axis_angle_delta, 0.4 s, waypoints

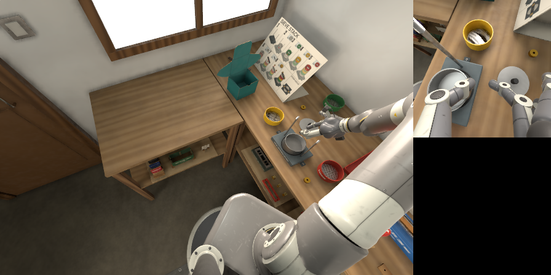R 659 -6 95, 18 50 -85, 92 -39 -4, 28, tips 0 -27 176, 30 122 159, 0 24 178, -30 123 159. Base. Camera -4 189 875, 41 24 -88, 51 -86 0

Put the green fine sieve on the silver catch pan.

position: 6.2 -2.9 0.2; rotation: -0.37 0.17 -0.91 17.6; thumb: 0.0 0.0 0.0; index: 0.0 0.2 -0.1; middle: 0.0 0.1 0.0; ring: 0.0 0.3 -0.3
base: 0.0 0.0 0.0
